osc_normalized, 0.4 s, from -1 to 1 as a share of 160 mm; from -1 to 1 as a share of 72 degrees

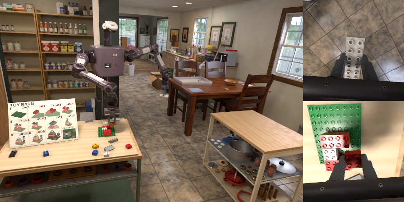R 553 -156 97, 0 1 -100, 23 97 1, 30. L 67 673 82, 0 0 -100, -58 82 0, 30. Base. Camera 1887 -662 789, -79 51 -33, 52 85 5

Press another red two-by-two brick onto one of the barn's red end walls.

[0.082, -0.367, -0.043, -0.004, 0.003, -0.035, 0.98, 0.000, 0.000, 0.000, 0.000, 0.000, 0.000, 1.00, 0.000, 0.000, 0.000]
